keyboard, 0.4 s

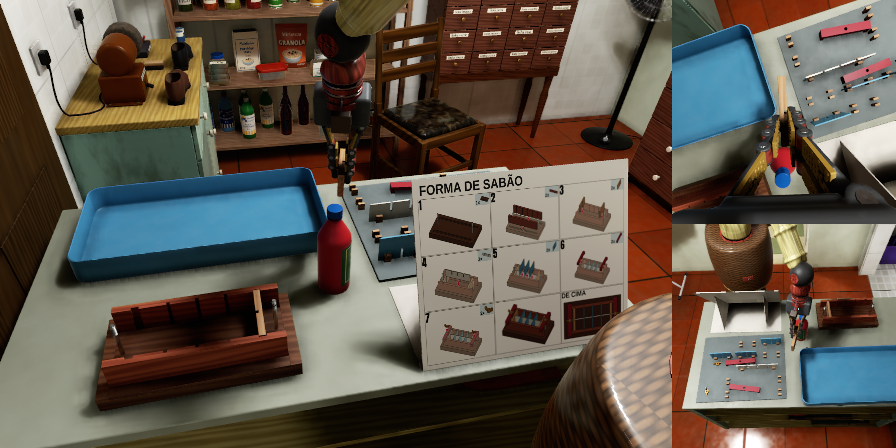R 17 473 788, 2 97 26, 100 0 -5, 10. Base. Camera 678, 1 61 79, 100 -1 0

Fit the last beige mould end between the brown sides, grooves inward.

> a78 r26 s32 q3 x10
